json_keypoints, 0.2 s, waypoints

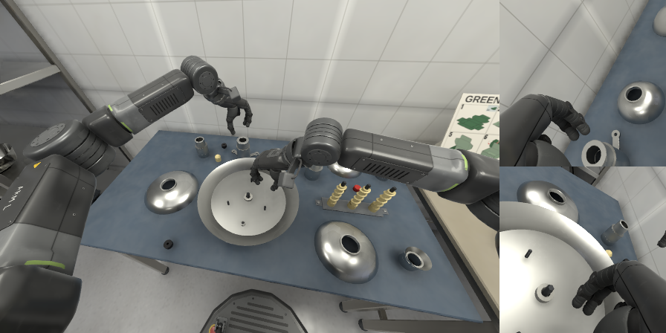R 454 30 150, 0 0 -100, 44 90 0, 33, tips 16 22 125, 24 70 125, 7 71 126, -10 41 62, -22 39 56. L 641 148 210, -1 0 -100, -85 53 1, 51, tips 15 -15 124, 23 -80 125, 6 -83 125, -10 -40 65, -21 -39 58. Base. Head 10 39. Camera 153 17 553, 66 13 -74, 17 -98 -3
{"right": {"points": [453.5, 29.9, 270.0, 442.1, 6.2, 149.9, 465.3, 54.2, 150.1], "thumb": [15.6, 22.2, 124.8], "index": [24.2, 70.2, 125.3], "middle": [6.8, 70.8, 125.5], "ring": [-10.2, 40.6, 62.3], "little": [-21.7, 39.4, 55.7]}, "left": {"points": [642.2, 147.9, 329.8, 610.9, 166.8, 210.1, 671.1, 128.8, 209.5], "thumb": [15.4, -15.2, 123.9], "index": [23.2, -80.3, 125.1], "middle": [6.0, -82.6, 124.8], "ring": [-9.9, -40.3, 65.2], "little": [-21.1, -39.0, 58.5]}, "base": [0.0, 0.0, 0.000], "head": [0.175, 0.682]}

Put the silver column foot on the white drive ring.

{"right": {"points": [479.6, -35.5, 275.8, 470.1, -60.2, 155.7, 489.1, -10.3, 155.9], "thumb": [14.6, 23.2, 124.8], "index": [23.4, 70.6, 125.3], "middle": [6.8, 70.9, 125.5], "ring": [-10.3, 40.8, 63.4], "little": [-21.7, 39.4, 57.7]}, "left": {"points": [684.8, 151.3, 280.2, 655.8, 177.6, 160.3, 713.4, 125.3, 160.2], "thumb": [15.3, -9.8, 124.2], "index": [23.7, -83.0, 125.6], "middle": [6.0, -83.8, 125.3], "ring": [-9.9, -40.4, 66.2], "little": [-20.7, -39.0, 59.5]}}
